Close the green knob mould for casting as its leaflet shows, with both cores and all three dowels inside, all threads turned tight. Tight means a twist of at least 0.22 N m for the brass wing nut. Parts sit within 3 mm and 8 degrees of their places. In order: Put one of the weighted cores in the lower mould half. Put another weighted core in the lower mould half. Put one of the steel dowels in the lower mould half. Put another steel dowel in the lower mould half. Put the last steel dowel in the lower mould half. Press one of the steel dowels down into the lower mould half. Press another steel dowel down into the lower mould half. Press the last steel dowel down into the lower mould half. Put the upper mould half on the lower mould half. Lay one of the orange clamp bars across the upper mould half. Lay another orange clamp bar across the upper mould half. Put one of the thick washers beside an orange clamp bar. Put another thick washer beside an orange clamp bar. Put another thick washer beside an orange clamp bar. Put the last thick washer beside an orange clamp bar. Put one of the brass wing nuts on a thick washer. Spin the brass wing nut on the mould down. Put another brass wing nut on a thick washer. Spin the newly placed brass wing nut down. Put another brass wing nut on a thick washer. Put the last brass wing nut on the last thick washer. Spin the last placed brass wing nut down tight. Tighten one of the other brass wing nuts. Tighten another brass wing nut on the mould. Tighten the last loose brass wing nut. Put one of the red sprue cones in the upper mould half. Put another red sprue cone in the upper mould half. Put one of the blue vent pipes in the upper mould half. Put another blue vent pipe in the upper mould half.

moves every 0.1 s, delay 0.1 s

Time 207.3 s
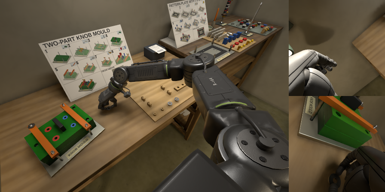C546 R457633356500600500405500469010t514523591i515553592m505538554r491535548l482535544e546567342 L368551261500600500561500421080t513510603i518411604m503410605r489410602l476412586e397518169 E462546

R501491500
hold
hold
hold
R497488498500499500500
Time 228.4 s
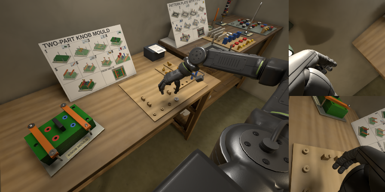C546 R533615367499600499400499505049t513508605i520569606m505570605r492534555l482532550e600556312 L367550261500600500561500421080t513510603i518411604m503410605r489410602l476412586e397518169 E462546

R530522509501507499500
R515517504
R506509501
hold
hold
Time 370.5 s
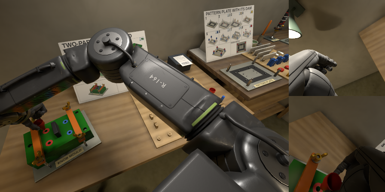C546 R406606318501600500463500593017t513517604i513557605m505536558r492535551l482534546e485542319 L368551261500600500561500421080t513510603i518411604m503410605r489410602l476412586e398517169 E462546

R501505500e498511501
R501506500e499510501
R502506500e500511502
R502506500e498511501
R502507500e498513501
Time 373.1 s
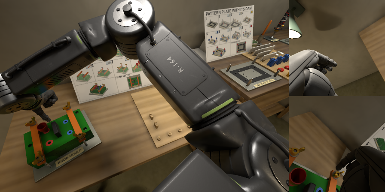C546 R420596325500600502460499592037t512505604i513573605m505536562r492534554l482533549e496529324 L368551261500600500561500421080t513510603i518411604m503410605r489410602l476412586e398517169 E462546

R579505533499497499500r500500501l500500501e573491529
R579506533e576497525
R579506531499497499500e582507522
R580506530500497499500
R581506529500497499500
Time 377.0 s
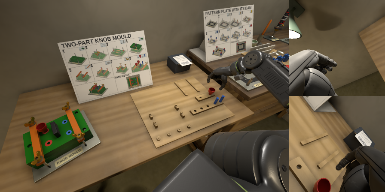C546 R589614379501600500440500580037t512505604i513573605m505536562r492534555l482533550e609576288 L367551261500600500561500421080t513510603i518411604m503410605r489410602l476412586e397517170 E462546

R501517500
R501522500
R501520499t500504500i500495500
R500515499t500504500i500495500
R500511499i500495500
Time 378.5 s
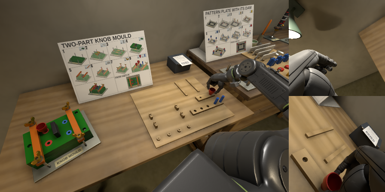C546 R589623379501600500439500579017t512517604i513557605m505536560r492534554l482533548e609578288 L367551261500600500561500421080t513510603i518411604m503410605r489410602l476412586e397517170 E462546

R487461497
R467456492500498500500
R444462487m500500499r500501499e502492502
R428473484500497501500e500494505
R420483482500497501500e498495510
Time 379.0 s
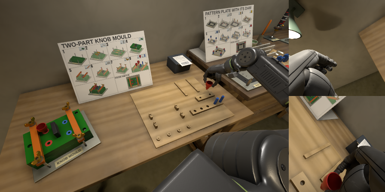C546 R578609377501600500438500578017t512518604i513557605m505536558r492534552l482533547e610575288 L367551261500600500561500421080t513510603i518411604m503410605r489410602l476412586e397517170 E462546

R417489481500497501500e496491517
R416491480500497501500e493487525
R416491478500497501500e491483530
R416491476500497501500e488480535
R417491474500497501500e482477541
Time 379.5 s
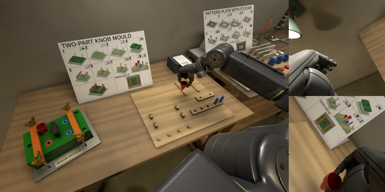C546 R543604369501600500435500576017t512518604i513557605m505536558r492534551l482533547e608571296 L367551261500600500561500421080t513510603i518411604m503410605r489410602l476412586e397517170 E462546

R417491472500497501500e477472546
R418491471500497501500
R418491469500496501500
R419491468
R420491466500497501500e441457552
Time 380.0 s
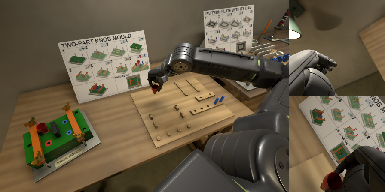C546 R512601360501600501432500573017t512518604i513557605m505536558r492534551l482533547e598559315 L367551261500600500561500421080t513510603i518411604m503410605r489410602l476412586e397517169 E462546

R421491464499497501500t502506499l501501499e433457548
R422491463500497501500e426458542
R423491461500497501500e420463535
R423491460500497501500e415468527
R423491459500497501500e411471518
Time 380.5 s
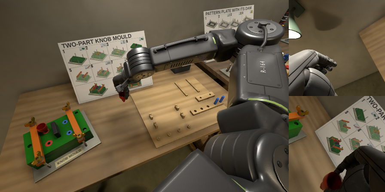C546 R476597344501600501429500570017t513518604i513557605m505536558r492535551l482534546e571542334 L368551261500600500561500421080t513510603i518411604m503410605r489410602l476412586e397517169 E462546

R424491457500497501500e411476510
R425491456500497501500e411481501
R427491453500497501500e414485494
R428491452500497501500e416489486
R429491450500497501500e418492479
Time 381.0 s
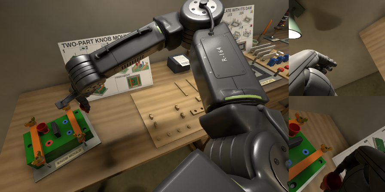C546 R448594328501600501426500567017t514518604i513557605m505536558r492535551l482534546e534531339 L368551261500600500561500421080t513510603i518411604m503410605r489410602l476412586e398517169 E462546

R429494450500497501500e421497473
R436505454499497501500t499505499e429505472
R447522463500497501500
R465535474500497501500
R481539486
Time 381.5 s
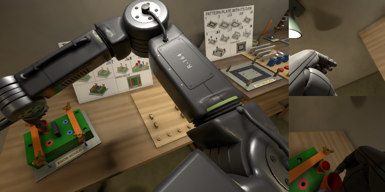C546 R418596308501600500423501564017t512517604i513557605m505536558r492535551l482534546e503531329 L368551261500600500561500421080t513510603i518411604m503410605r489410602l476412586e398517169 E462546

R493531494
R499519499500499501500
hold
Rt501506499
hold
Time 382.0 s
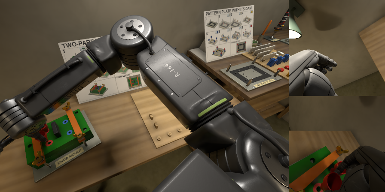C546 R415606305501600500422500563017t512517604i513557605m505536558r492535551l482534546e496538327 L368551261500600500561500421080t513510603i518411604m503410605r489410602l476412586e398517169 E462546

R501499500
hold
hold
R502499500
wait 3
R502500500
R502501501
R502502501499500501500
R502504501
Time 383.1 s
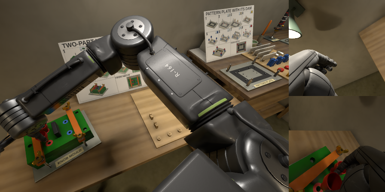C546 R415606306500600500422500562017t512517604i513557605m505536558r492535551l482534546e496538327 L368551261500600500561500421080t513510603i518411604m503410605r489410602l476412586e398517169 E462546

R502506500
R502507500
R502507500
R501506500
R501506500t502506499
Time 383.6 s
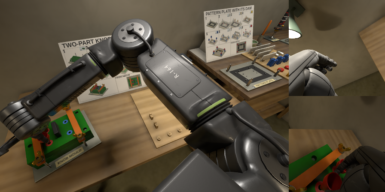C546 R415609306500600499422500562017t512517604i513557605m505536558r492535551l482534546e496540328 L368551261500600500561500421080t513510603i518411604m503410605r489410602l476412586e398517169 E462546

R501506500e497501498
R501507500
R501505500
hold
hold
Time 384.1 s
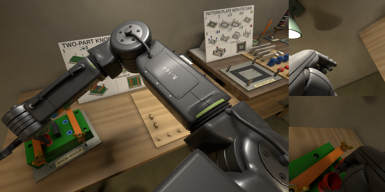C546 R415612306500600500422500562017t514517604i513557605m505536558r492535551l482534546e496541328 L368551261500600500561500421080t513510603i518411604m503410605r489410602l476412586e398517169 E462546

R502500499
hold
hold
hold
Rt500505499
R501499500t500503500i500497500
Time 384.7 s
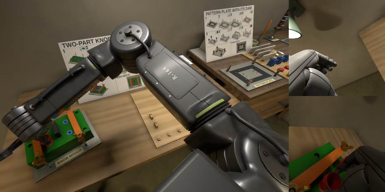C546 R415612306500600500422500562017t514518604i513557605m505536558r492535551l482534546e496541328 L368551261500600500561500421080t513510603i518411604m503410605r489410602l476412586e398517169 E462546

Rt501500500i500501500
Rt500499500
Rt500498500i500502500
R502496500t500498500i500502500
R502491500t500497500i500503500
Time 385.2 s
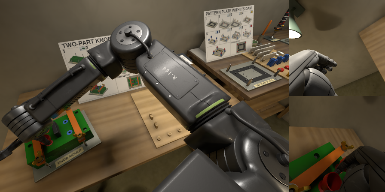C546 R415612306500600500422500562020t514516605i513559606m505536558r492535551l482534546e496541328 L368551261500600500561500421080t513510603i518411604m503410605r489410602l476412586e398517169 E462546

R502476501t499496500i500506500m500500502r500500502l500500501
R506462504t499498500m500500503
R522458516m500500503l500500501e528475510
R541465529m500500503r500500502l500500501e547478520
R556480542l500500501e562486526
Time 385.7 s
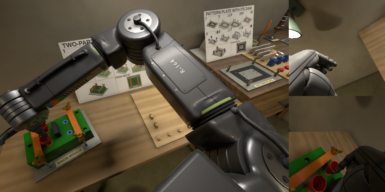C546 R419600309500600500422500563026t513512605i513565606m505536561r492535553l482534547e500536329 L368551261500600500561500421080t513510603i518411604m503410605r489410602l476412586e398517169 E462546

R563493547l500500501e570496527
R566502549500500499500r500499501l500500501e574503523
R567505548e577507518
R569505546l500500501e579508511
R571505543l500499502
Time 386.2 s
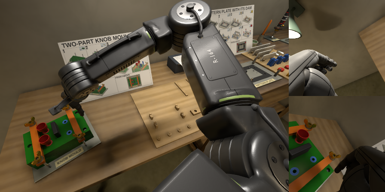C546 R441598326499600500422500562026t513512605i513566606m505536562r492534555l482534549e528533338 L368551261500600500561500421080t513510603i518411604m503410605r489410602l476412586e398518169 E462546

R573505540
R575505537
R576505535e584522482
R576506533e581525474
R577506531500499499500e579530466
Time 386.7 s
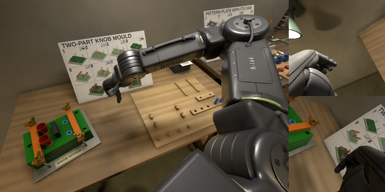C546 R474600344499600500422500562026t513512605i513566606m505536562r492533555l482533550e563540337 L368551261500600500561500421080t513510603i518411604m503410605r489410602l476412586e397518169 E462546

R577506528e573538460
R579505525
R580505522
R581505519
R581505517
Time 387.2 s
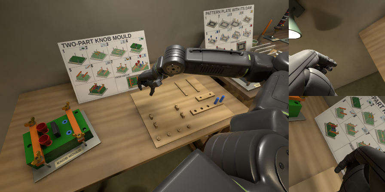C546 R506602355499600500421500562026t513512605i513566606m505536562r492533555l482533550e594555320 L367551261500600500561500421080t513510603i518411604m503410605r489410602l476412586e397517169 E462546

R581506515
R582506513
R583506511e520526449
R583505508e515524453
R583505505e511521457
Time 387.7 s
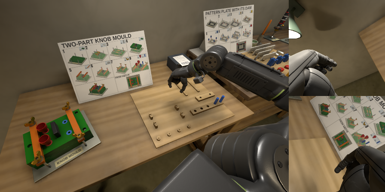C546 R539604361499600500421500562026t513512605i513566606m505536562r492533555l482533550e608569296 L367551261500600500561500421080t513510603i518411604m503410605r489410602l476412586e397518169 E462546

R583505502e509510463
R583505500e510497465
R582505499e509488472
R576508499e508483478
R566512500e505487487
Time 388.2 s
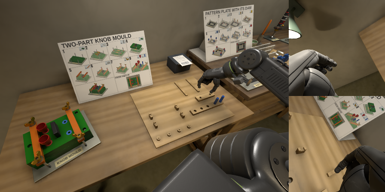C546 R573606362499600500421499561026t513512605i513566606m505536562r492533555l482533550e612573280 L367551261500600500561500421080t513510603i518411604m503410605r489410602l476412586e397517170 E462546

R549519500e503492492
R533522500
R517517499501499499500
R507509499
hold
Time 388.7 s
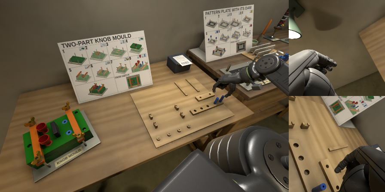C546 R590613362500600500421500561026t513512605i513566606m505536562r492533555l482533550e613570276 L367551261500600500561500421080t513510603i518411604m503410605r489410602l476412586e397517170 E462546

R501500499500500499500
hold
hold
R499508499t500505500i500494500
R499516499
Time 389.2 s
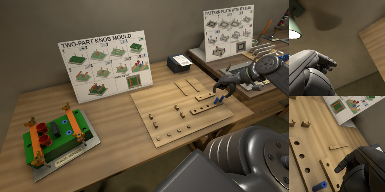C546 R590614362500600500421500561026t513513605i513565606m505536562r492533555l482533550e613570276 L367551261500600500561500421080t513510603i518411604m503410605r489410602l476412586e397517170 E462546

R499521499499501500500t500505500i500494500
R500520499t500505500i500494500
R500516499i500494500
R500511499t500504500i500493500
Rt499505500i500493500
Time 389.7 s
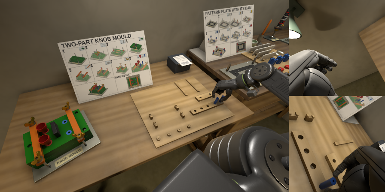C546 R590621362500600499421501562014t513520605i513556606m505536562r492533555l482533550e613572277 L367551261500600500561500421080t513510603i518411604m503410605r489410602l476412586e397517170 E462546

R499502499501499500500t500505500i501493500
Rt500505500i501493500
Rt500505500i501493500
Rt500503500
Rt500505498i501493497m500500499l500500499
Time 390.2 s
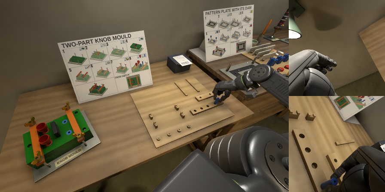C546 R590622362500600500421500561004t513525605i514548607m505536562r492533555l482533550e613572277 L367551261500600500561500421080t513510603i518411604m503410605r489410602l476412586e397517170 E462546

Rt501508498i501492497m500500497r500500498l501500498
R501500499t501509497i501494497
R500492499t501509498i501496498m500500497r500500497l501500498
R499477499i501496498m500500497l500500498
R487464499500499500500
